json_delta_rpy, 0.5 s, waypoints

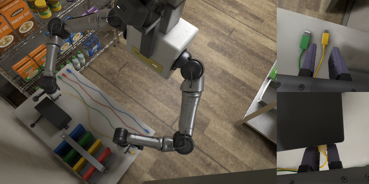R 523 -369 57, 11 0 -99, 1 -100 0, 17. L 461 204 54, -3 36 -93, 100 10 0, 26. Base. Camera 629 299 1267, -37 -21 -91, -63 78 7

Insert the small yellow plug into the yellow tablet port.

{"right": {"position": {"x": 15.4, "y": 0.4, "z": 1.1}, "rotation": {"roll": 0.1, "pitch": -0.7, "yaw": 0.0}, "grip": 0.00}, "left": {"position": {"x": 2.5, "y": 0.4, "z": 0.9}, "rotation": {"roll": 0.0, "pitch": -0.1, "yaw": 0.0}}}
